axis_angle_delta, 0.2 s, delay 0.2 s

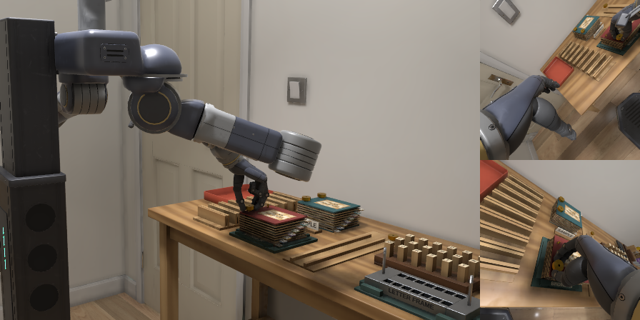R 424 -73 75, 0 1 -100, 98 -21 0, 18, tips 15 29 124, 24 62 125, 6 63 125, -10 43 56, -22 42 51. L 307 277 258, -12 0 -99, -96 24 12, 96, tips 15 12 123, 21 -106 124, 4 -106 125, -13 -107 122, -28 -104 102. Base. Camera -395 -1170 443, 57 80 -18, 81 -58 2

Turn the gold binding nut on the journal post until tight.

right position: -0.1 -0.1 0.0; rotation: -0.10 0.03 -0.99 6.9; gripper: 0.3; thumb: 0.2 1.5 -0.4; index: -0.1 -0.8 -0.2; middle: 0.0 -0.8 -0.3; ring: 0.0 0.0 0.0; little: 0.1 -0.1 0.0
left position: 0.0 0.0 0.0
base: 0.0 0.0 0.0
